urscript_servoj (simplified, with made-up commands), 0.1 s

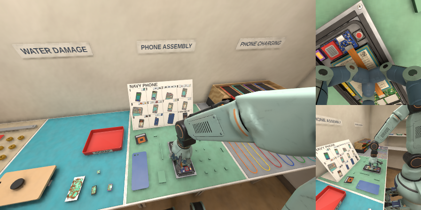R joints -9 -2 136 -3 35 -19, 285 47 13, 0 0 -100, 87 50 0, 0, tips 0 -5 131, 5 3 132, -6 3 131. Torso joints 169. Base. Camera 63 196 577, 76 -12 -64, -16 -99 0
servoj([-0.1578, -0.0284, 2.3711, -0.0529, 0.6064, -0.3258])
rq_move(255)
set_thumb([0.000, -0.005, 0.131])
set_index([0.005, 0.003, 0.132])
set_middle([-0.006, 0.003, 0.131])
set_torso([0.169])
set_base([0.000, 0.000, 0.0000])

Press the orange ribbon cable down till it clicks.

servoj([-0.1522, 0.0025, 2.3783, -0.0517, 0.5721, -0.3309])
rq_move(191)
set_thumb([0.000, 0.019, 0.107])
set_index([-0.026, -0.015, 0.089])
set_middle([0.025, -0.014, 0.090])
